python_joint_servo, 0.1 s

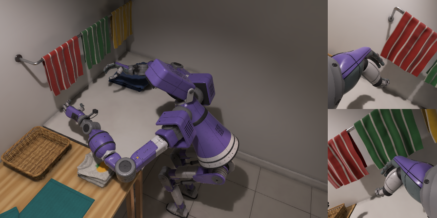R joints 107 46 -59 116 22 -50 121, 645 -47 1042, 50 79 -34, 86 -42 29, 50, tips 15 14 124, 21 79 125, 4 79 125, -13 80 122. L joints 97 72 -54 104 45 -13 102, 659 258 1028, 55 -79 -27, -82 -46 -33, 47, tips 15 -16 124, 21 -78 125, 4 -78 126, -13 -78 122. Torso joints 264. Base. Camera -186 1049 2032, 27 -67 -69, -91 -42 5
right.servo_j([1.860, 0.799, -1.032, 2.028, 0.376, -0.871, 2.105])
right.gripper.move(0.050)
right.move_thumb(0.015, 0.014, 0.124)
right.move_index(0.021, 0.079, 0.125)
right.move_middle(0.004, 0.079, 0.125)
right.move_ring(-0.013, 0.080, 0.122)
left.servo_j([1.690, 1.261, -0.947, 1.823, 0.790, -0.225, 1.781])
left.gripper.move(0.047)
left.move_thumb(0.015, -0.016, 0.124)
left.move_index(0.021, -0.078, 0.125)
left.move_middle(0.004, -0.078, 0.126)
left.move_ring(-0.013, -0.078, 0.122)
torso.move(0.264)
base.move(0.000, 0.000, 0.000)

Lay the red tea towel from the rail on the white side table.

right.servo_j([1.799, 0.714, -0.987, 2.026, 0.243, -0.951, 2.225])
right.move_thumb(0.015, 0.015, 0.124)
left.servo_j([1.587, 1.242, -0.815, 1.830, 0.708, -0.270, 1.925])
left.move_index(0.021, -0.077, 0.125)
left.move_middle(0.004, -0.077, 0.126)
left.move_ring(-0.013, -0.079, 0.122)
